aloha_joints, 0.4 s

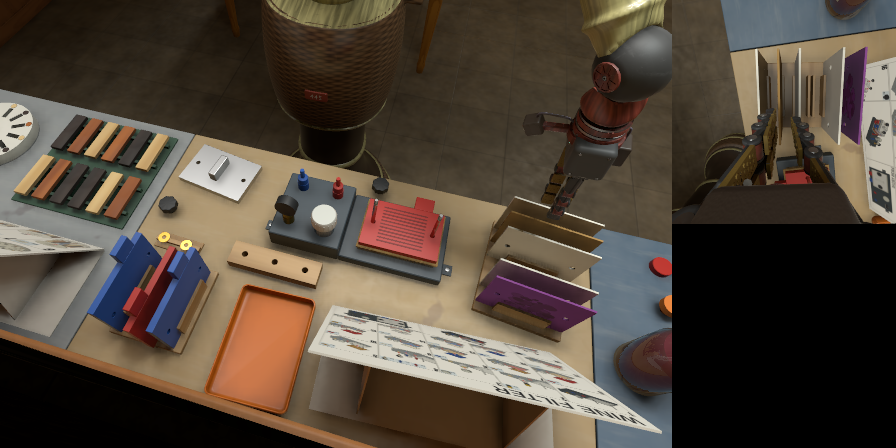R joints -44 38 10 81 9 44 -44, 525 518 203, 1 16 -99, 99 -13 -1, 19. Torso joints 284. Base. Camera 983 227 785, -49 -10 -87, -23 97 2
[-0.769, 0.661, 0.178, 1.418, 0.152, 0.771, -0.775, 0.15, 0.284, 0.000, 0.000, 0.000]

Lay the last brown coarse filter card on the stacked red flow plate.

[-0.840, 0.806, 0.135, 1.260, 0.002, 0.923, -0.574, 0.15, 0.284, 0.000, 0.000, 0.000]
